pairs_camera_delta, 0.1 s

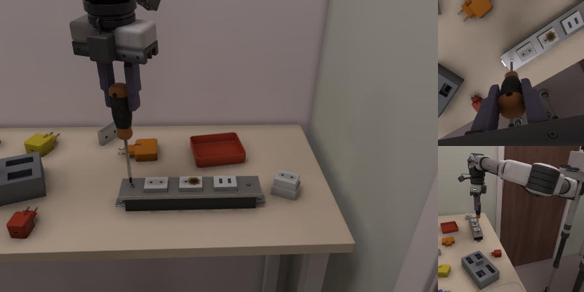R -149 -71 625, -2 83 55, 96 18 -23, 28. Base. Camera 474, 2 -85 -53

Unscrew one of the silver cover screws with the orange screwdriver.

position x=+2 y=+0 z=+0 rotation rx=-1.0 ry=+25.6 rz=+16.6 grip=-10 | base forward=+0 left=+0 turn_left=+0.0
